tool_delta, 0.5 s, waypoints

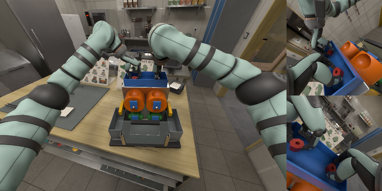R 65 226 415, -1 100 0, 23 0 97, 11, tips 12 23 104, 12 56 105, 6 37 53. L -44 226 420, 0 100 -1, -100 0 -6, 12, tips 13 -23 104, 12 -57 105, 6 -38 53. Base. Camera 551, 0 63 78, 100 0 0

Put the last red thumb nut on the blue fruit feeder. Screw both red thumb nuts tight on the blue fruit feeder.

R499499500499500543489t503509498i502489497m500500500 L500500500500499542488t500491498i502510497m500500500 B500500500
